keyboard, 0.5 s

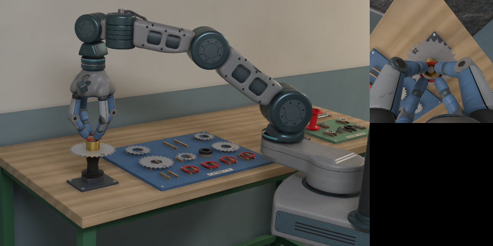R -210 470 1495, 0 100 0, -62 0 78, 24, tips 0 -22 158, 21 0 158, 0 21 158, -22 0 159. Base. Camera 605, 1 28 96, 100 -5 0

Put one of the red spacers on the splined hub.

> f7 w1 x15
